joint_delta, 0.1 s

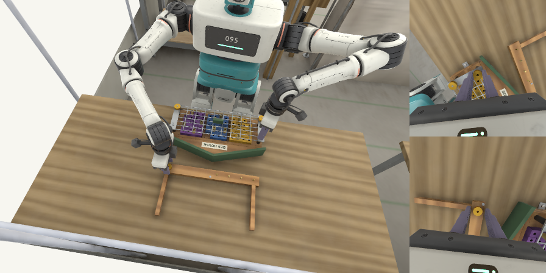R joints 86 20 -90 63 -93 87 -52, 577 -138 41, -1 0 -100, -100 -10 0, 43. L joints 128 46 -126 122 109 -72 141, 377 203 122, 0 0 -100, 97 -24 0, 26. Torso joints 332. Base. Camera 882 58 878, -49 -9 -87, -24 97 4

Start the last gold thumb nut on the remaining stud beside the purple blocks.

R494504499508495490505460 L492499496502489508505474 B500500500
